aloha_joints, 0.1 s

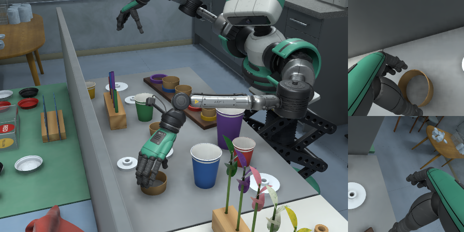R joints 142 59 -93 96 -108 106 -107, 579 -347 1033, -1 0 -100, 70 -71 0, 96, tips 15 -12 123, 21 106 124, 4 106 125, -13 107 122, -28 104 102. L joints 114 58 -92 74 64 -67 51, 702 432 831, 0 0 -100, -87 -50 0, 86, tips 15 5 125, 21 -95 127, 4 -97 126, -12 -97 122, -28 -98 105. Torso joints 103. Base. Camera 922 1284 1495, -28 -83 -48, -95 32 0
[1.990, 1.018, -1.613, 1.298, 1.117, -1.178, 0.892, 0.90, 0.015, 0.005, 0.125, 0.021, -0.095, 0.127, 0.004, -0.097, 0.126, -0.012, -0.097, 0.122, -0.028, -0.098, 0.105, 2.477, 1.030, -1.625, 1.675, -1.886, 1.849, -1.871, 1.00, 0.015, -0.012, 0.123, 0.021, 0.106, 0.124, 0.004, 0.106, 0.125, -0.013, 0.107, 0.122, -0.028, 0.104, 0.102, 0.103, 0.000, 0.000, 0.000]

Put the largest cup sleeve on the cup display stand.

[1.954, 1.021, -1.616, 1.302, 1.099, -1.145, 0.913, 0.77, 0.015, -0.002, 0.124, 0.021, -0.093, 0.126, 0.004, -0.091, 0.126, -0.012, -0.093, 0.122, -0.028, -0.096, 0.107, 2.477, 1.030, -1.625, 1.676, -1.886, 1.849, -1.871, 1.00, 0.015, -0.012, 0.123, 0.021, 0.106, 0.124, 0.004, 0.106, 0.125, -0.013, 0.107, 0.122, -0.028, 0.104, 0.102, 0.103, 0.000, 0.000, 0.000]
